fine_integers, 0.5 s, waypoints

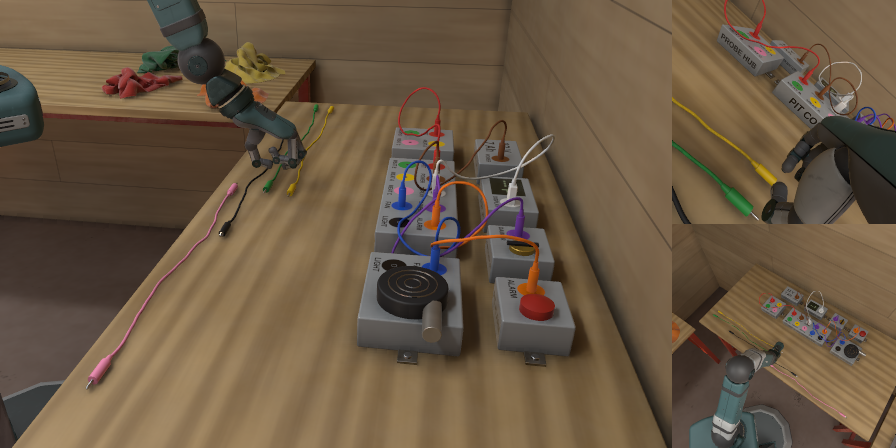R 474 -286 46, 5 5 -100, 74 -67 0, 7, tips 18 31 106, 18 63 108, 7 43 74. Base. Camera -84 -1176 481, 55 70 -46, 79 -61 0
47448,-28581,4623,-28430,-12670,-978,658,1771,3134,10607,1773,6255,10804,658,4327,7368,0,0,0

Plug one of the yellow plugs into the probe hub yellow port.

49963,-29424,843,-28327,-12900,-981,688,1761,3134,10598,1762,6257,10809,656,4331,7366,-12,0,-1
